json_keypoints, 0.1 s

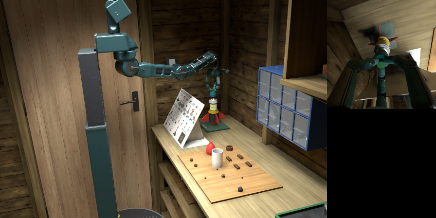R 667 270 1079, -4 2 -100, -65 -76 1, 20, tips 0 -17 152, 18 11 153, -15 9 152. Base. Camera -28 -1613 1627, 17 93 -32, 98 -20 -5
{"arm": {"points": [672.4, 267.6, 1198.4, 680.2, 285.7, 1078.3, 654.0, 255.1, 1078.8], "thumb": [0.0, -16.9, 152.4], "index": [18.5, 10.7, 153.1], "middle": [-14.9, 8.6, 152.4]}, "base": [0.0, 0.0, 0.000]}

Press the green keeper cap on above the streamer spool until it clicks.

{"arm": {"points": [672.8, 267.2, 1201.3, 675.5, 280.3, 1081.3, 658.8, 260.7, 1081.6], "thumb": [0.0, -8.4, 148.8], "index": [2.4, 3.6, 146.1], "middle": [-1.9, 2.6, 146.4]}}
